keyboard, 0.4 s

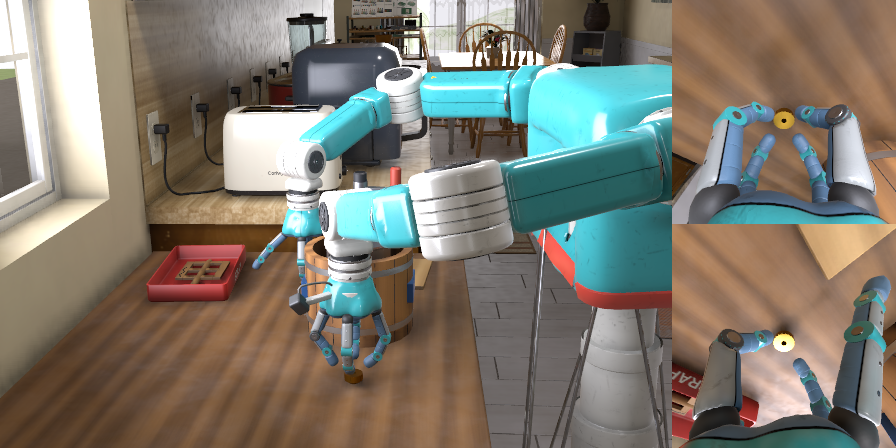R -69 498 1418, 1 100 1, -11 1 -99, 36, tips 0 -25 122, 92 0 112, 0 24 121, -95 0 109. L 9 498 1036, 0 100 0, -99 0 14, 35, tips 0 25 122, 23 0 122, 0 -23 122, -23 0 122. Base. Camera 534, -1 28 96, 100 3 0

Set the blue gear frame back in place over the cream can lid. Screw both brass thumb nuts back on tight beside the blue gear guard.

R> d1 f20 w1 x3 thumb 0 4 1 middle 0 -5 0 ring 1 0 -1 L> a1 f21 x3 thumb 0 -5 1 index -3 0 1 middle 0 4 1 ring 3 0 1
